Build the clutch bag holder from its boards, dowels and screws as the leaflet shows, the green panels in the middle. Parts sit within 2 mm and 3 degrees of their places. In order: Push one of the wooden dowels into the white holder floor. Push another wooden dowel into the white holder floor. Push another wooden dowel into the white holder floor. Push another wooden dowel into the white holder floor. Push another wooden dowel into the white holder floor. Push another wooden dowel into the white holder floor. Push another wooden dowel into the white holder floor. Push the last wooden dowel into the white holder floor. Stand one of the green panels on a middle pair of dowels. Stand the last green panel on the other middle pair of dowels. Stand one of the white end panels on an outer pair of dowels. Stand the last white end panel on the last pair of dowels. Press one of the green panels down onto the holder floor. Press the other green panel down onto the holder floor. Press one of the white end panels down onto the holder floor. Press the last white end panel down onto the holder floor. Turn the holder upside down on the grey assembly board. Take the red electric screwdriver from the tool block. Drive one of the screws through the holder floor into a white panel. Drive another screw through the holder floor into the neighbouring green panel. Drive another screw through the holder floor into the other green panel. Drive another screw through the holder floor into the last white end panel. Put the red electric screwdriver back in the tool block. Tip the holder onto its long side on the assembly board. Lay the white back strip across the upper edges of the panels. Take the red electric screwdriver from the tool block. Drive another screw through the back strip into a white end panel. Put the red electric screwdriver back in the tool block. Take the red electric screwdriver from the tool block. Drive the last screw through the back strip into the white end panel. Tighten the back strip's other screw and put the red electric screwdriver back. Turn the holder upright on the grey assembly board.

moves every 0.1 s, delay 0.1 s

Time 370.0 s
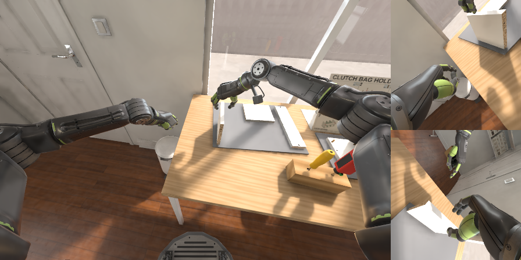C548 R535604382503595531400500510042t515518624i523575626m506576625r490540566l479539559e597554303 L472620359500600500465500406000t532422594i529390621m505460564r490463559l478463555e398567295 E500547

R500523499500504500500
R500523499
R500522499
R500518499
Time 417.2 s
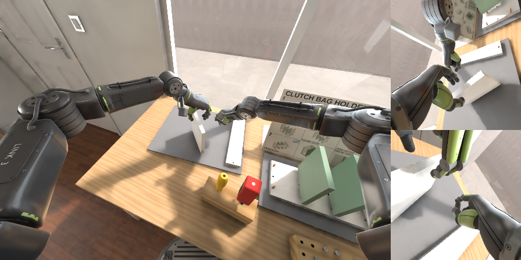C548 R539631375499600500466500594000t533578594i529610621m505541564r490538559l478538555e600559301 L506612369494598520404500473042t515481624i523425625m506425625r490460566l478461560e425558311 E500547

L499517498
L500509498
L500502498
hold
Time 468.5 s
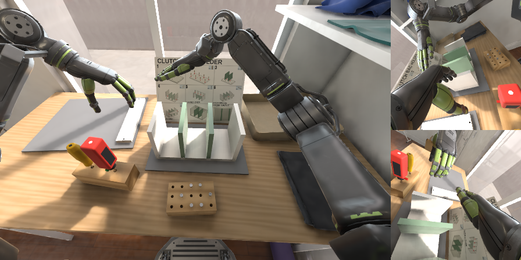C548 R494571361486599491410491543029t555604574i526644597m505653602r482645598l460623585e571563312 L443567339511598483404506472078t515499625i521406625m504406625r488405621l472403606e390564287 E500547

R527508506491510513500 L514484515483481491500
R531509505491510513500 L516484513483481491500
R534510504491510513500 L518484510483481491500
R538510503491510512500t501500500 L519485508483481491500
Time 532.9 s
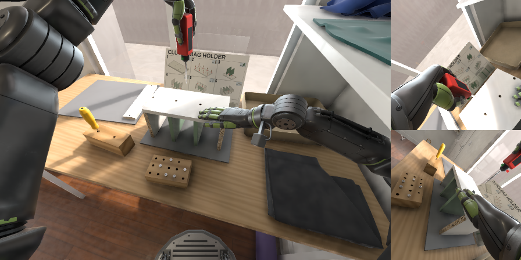C548 R526597334483598515423478559030t555604575i527643597m504654601r482645597l461621588e620572280 L495535383502600500444501417036t519478624i520427626m503428625r487434621l473432609e444522308 E500547

R501508497
R502506496
R502505496r500500501
R502503497r500501499
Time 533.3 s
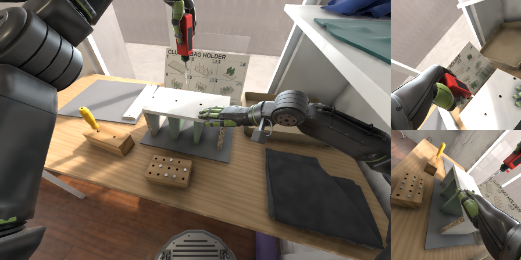C548 R526596334485598512422481560027t555604575i526641599m505652604r482644599l461621588e619571281 L495535383502600500444501417036t519478624i520427626m503428625r487434621l473432609e443522308 E500547

R502501496i499499501
R502501496l500499501
Ri500501499r500501499l499502497
Ri500502498
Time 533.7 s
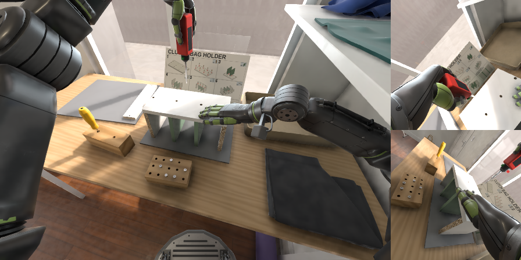C548 R527594333487599511422483560025t555604575i526640601m505648607r482644598l461620589e619570282 L495535383502600500444501417036t519478624i520427626m503428625r487434621l473432609e443522307 E500547

Ri500502498m502478516
Ri500503497m502479515
Rm502480515
Ri500502498m501481515l500502497
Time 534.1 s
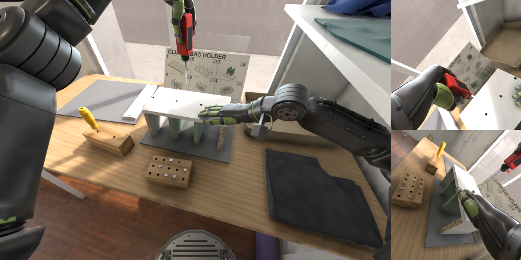C548 R527594333488599510422484560027t555604575i527643597m505648607r482645598l460621588e619570283 L495535382502600500444501417036t519478624i520427626m503428625r487434621l473432609e443522307 E500547

Ri500501498m501482514
Rm501483514
Rm501484513
hold
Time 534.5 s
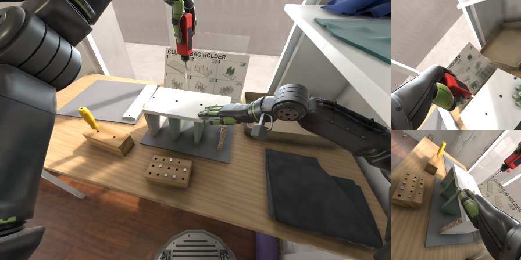C548 R527594333488599510422484560028t555604575i527644596m505649607r482645598l461620588e619570283 L495535383502600500444501417036t519478624i520427626m503428625r487434621l473432609e443522308 E500547

Ri499500501m501484513
Rm501485513
Rm501486512
Ri500501499
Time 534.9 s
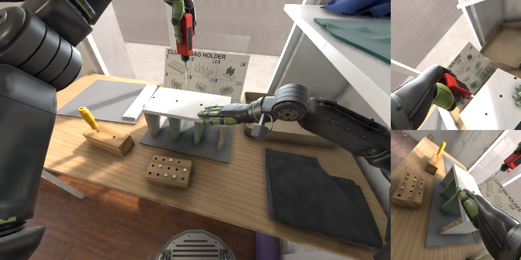C548 R527594333488599510422484561028t555604575i527644596m505649607r482645598l461620588e619570283 L495535383502600500444501417036t519478624i520427626m503428625r487434621l473432609e443522308 E500547

Ri500500499m501487511
Rm501487510
R500503498i500500499m501488510
R500501498i499499501m501488510
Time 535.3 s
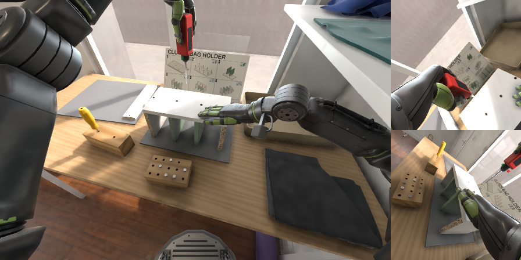C548 R527594333488599510422484561028t555604575i527644595m505649606r482645598l461620588e618570283 L495535383502600500444501417036t519478624i520427626m503428625r487434621l473432609e443522308 E500547

R500499497m501491508
R500498497
R500496498i499499502m501492507
R500496498m501493506
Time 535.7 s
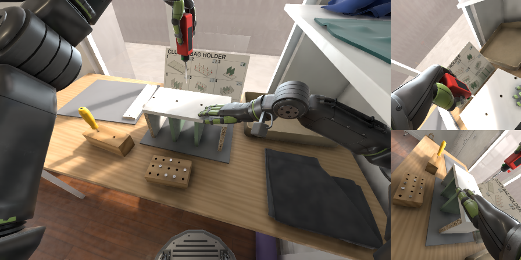C548 R527593333489599508422486561026t555604575i527643597m505647608r482645598l461620588e618569283 L495535382502600500444501417036t519478624i520427626m503428625r487434621l473432609e443522307 E500547

R500497498i500500501
hold
Ri500500499m500496503
Rm500498502
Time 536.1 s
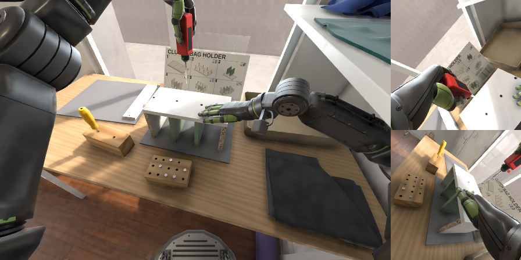C548 R527592333490599508422487561025t555604575i527643598m505645610r482645598l461621588e618568284 L495535382502600500444501417036t519478624i520427626m503428625r487434621l473432609e443522307 E500547

R500500498m500499501
Ri500503496m501500500
Ri500502497m500501499
Ri500503497m500502498
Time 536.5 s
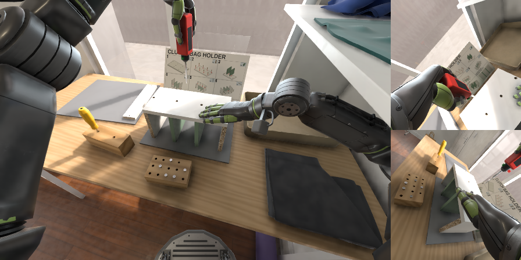C548 R527592332490599508422488561025t555604575i527641600m505647608r482645598l461621588e618568284 L495535382502600500444501417036t519478624i520427626m503428625r487434621l473432609e443522307 E500547

Ri500503496m500503497 L499498498
Rm500503496
Ri500503496m500505495
hold
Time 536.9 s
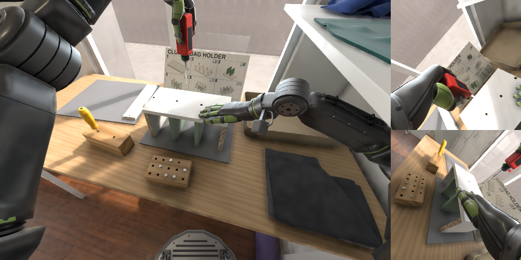C548 R527592332490599507422488561027t555604575i526641600m504651605r482645598l461621588e618568284 L495535382502600500444501417036t519478624i520427626m503428625r487434621l473432609e443522307 E500547

hold
hold
R499498499
R499496500
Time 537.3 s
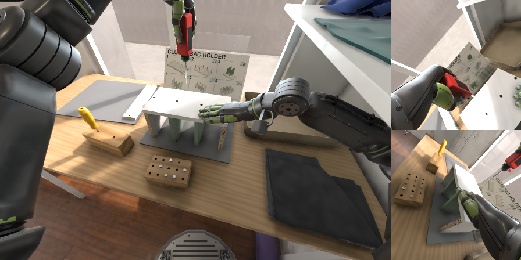C548 R527592332490599507422488561029t555604575i526642599m504654601r482645598l461621588e618568284 L495535382502600500444501417036t519478624i520427626m503428625r487434621l473432609e443522307 E500547

R500495501i500502498m500499500
R502496503i500502497
R504498505
R504498507
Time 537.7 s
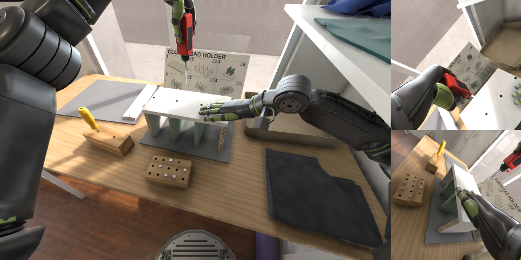C548 R528591334490599507422488561029t555604575i527644597m504653602r482645598l461621588e618568284 L495535382502600500444501417036t519478624i520427626m503428625r487434621l473432609e443522307 E500547

R504499507i500499500m500501500
R504499507i500499501l500499501 Lt501467488i500519495r500503499
R505499507m500499501l500502497
R505499507i500499501m500499501
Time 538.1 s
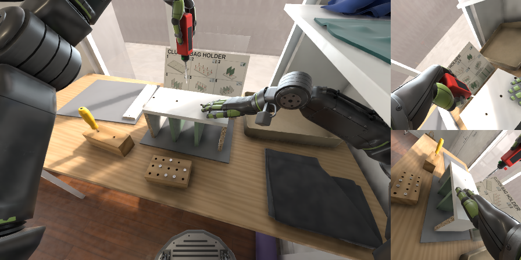C548 R531591338490599507422488561029t555604575i527643597m504654602r482645598l461619589e618568284 L495535382502600500444501417035t519478624i520427626m503428625r487434621l473432609e443522307 E500547

R504499507i500501500
R504499507
R504498507
R504498508l499502497
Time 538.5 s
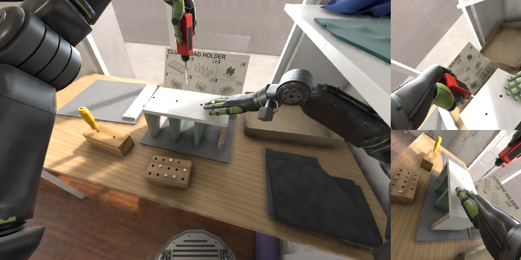C548 R533591341490599507422488561030t555604575i527644597m504653602r482645598l461621588e618568284 L495535382502600500444501417035t519478624i520427626m503428625r487434621l473432609e443522307 E500547

R504499507
R504499507
R504499507i499497503
R502499504
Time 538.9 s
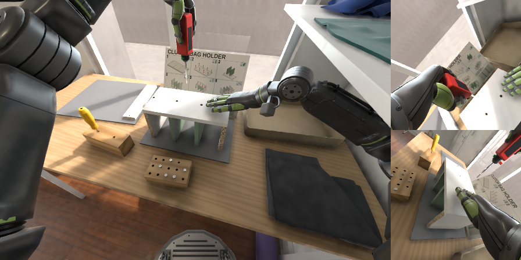C548 R535591345490599507422488561030t555604575i527644597m504653602r482645598l461620589e617568284 L495535382502600500444501417035t519478624i520427626m503428625r487434621l473432609e443522307 E500547

Ri499498501
Ri500501498
Ri500503497
hold
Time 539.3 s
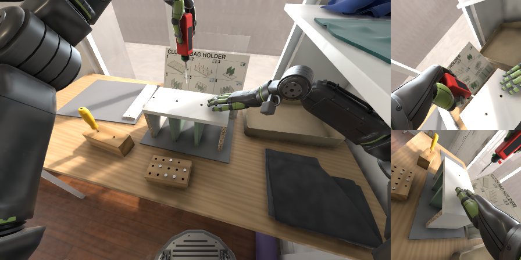C548 R535591346490599507422488561029t555604575i527643598m504653602r482645598l461620589e617568284 L495535382502600500444501417035t519478624i520427626m503428625r487434621l473432609e443522307 E500547

hold
hold
R498498498
hold
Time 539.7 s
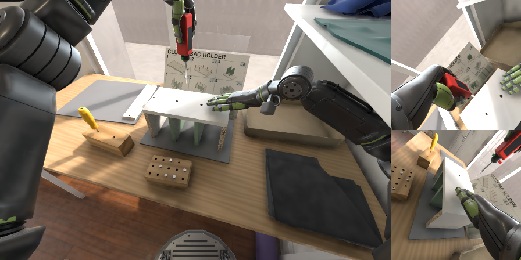C548 R535591346490599507422488561030t555604575i527644597m504653602r482645598l461620589e617568284 L495535382502600500444501417035t519478624i520427626m503428625r487434621l473432609e443522307 E500547

R498499499
hold
hold
hold
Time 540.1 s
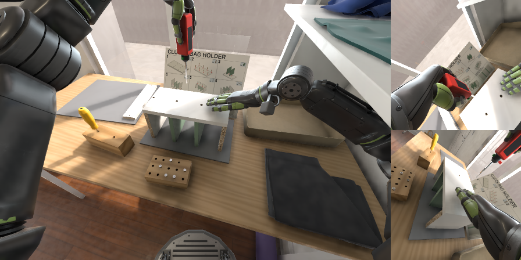C548 R535591345490599507422488561030t555604575i527644597m504653602r482645598l461620589e617568285 L495535382502600500444501417035t519478624i520427626m503428625r487434621l473432609e443522307 E500547

L507495491e501495498
L515492483e500493496
Re500497501 L521490477e501493496
L523490475e504493497
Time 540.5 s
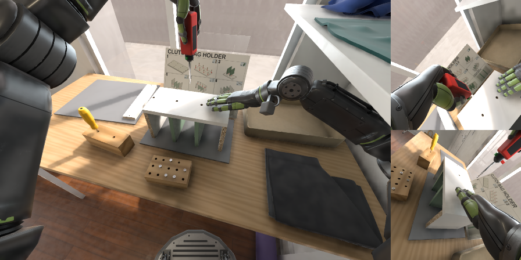C548 R535591345490599507422488561030t555604575i527644597m504653602r482645598l461620589e617567284 L501532377502600500444501417035t519478624i520427626m503428625r487434621l473432609e442519306 E500547

L525489474e507492498
L525489474499500501500e510491496
L525489474e511491495
L525490474e511492495
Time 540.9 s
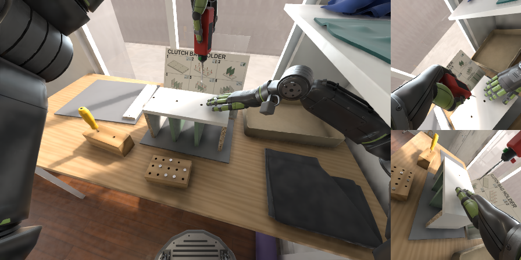C548 R535591346490599507422488561030t555604575i527644597m504653602r482645598l461620589e617567284 L512529366501600499444500417035t519478624i520427626m503428625r487434621l473432609e445515304 E500547

L522493476e509494497
L519498479e507497498
L511505487e502501500
L504511494e497505502
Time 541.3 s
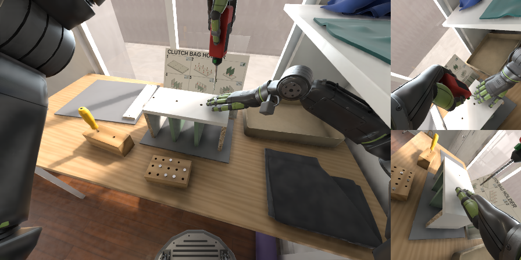C548 R535591346490599507422488561030t555604575i527644597m504653602r482645598l461620589e617567285 L521529358500600499444500417035t519478624i520427626m503428625r487434621l473432609e447514304 E500547

L499508498
hold
hold
hold
